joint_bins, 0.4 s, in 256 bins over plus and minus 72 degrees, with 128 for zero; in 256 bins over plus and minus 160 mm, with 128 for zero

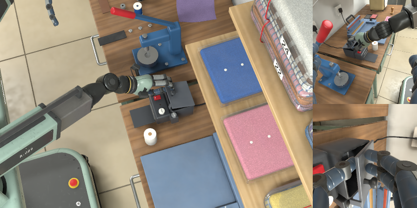R joints -31 69 113 -55 -30 70, 678 84 864, 82 0 -58, 58 0 82, 8, tips 0 -18 146, 12 7 147, -12 7 147. L joints 52 91 44 68 -114 -19, 439 332 1114, 42 -83 -35, -91 -39 -16, 126, tips 0 75 145, 12 -74 147, -12 -74 147. Torso joints 686. Camera 496 -715 2488, 7 42 -91, 96 -28 -6

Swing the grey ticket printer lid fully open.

129 132 130 141 125 114 0 128 133 126 128 127 127 128 127 127 128 128 128 128 128 128 255 128 128 128 128 128 128 128 128 128 128
